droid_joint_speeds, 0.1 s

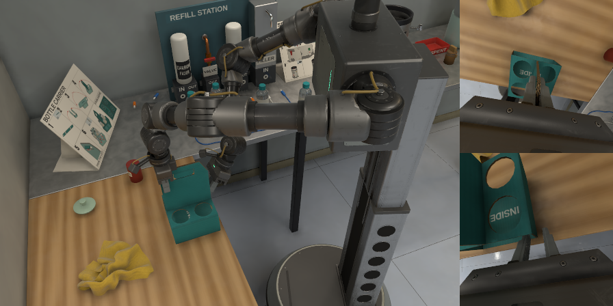R joints 62 18 -125 90 -4 -43 -61, 506 -57 31, 52 32 -79, 33 -93 -16, 25. L joints 88 -5 -125 52 -60 19 -8, 619 62 184, 0 0 -100, 34 -94 0, 6. Torso joints 929. Base. Camera 359 988 1144, 4 -75 -66, -100 0 -5

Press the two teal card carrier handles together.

[0.00, -0.01, 0.00, -0.01, -0.01, 0.01, 0.01, 1.00, 0.00, 0.00, -0.01, -0.02, 0.00, 0.01, -0.01, 1.00, 0.000, 0.000, 0.000, 0.00]
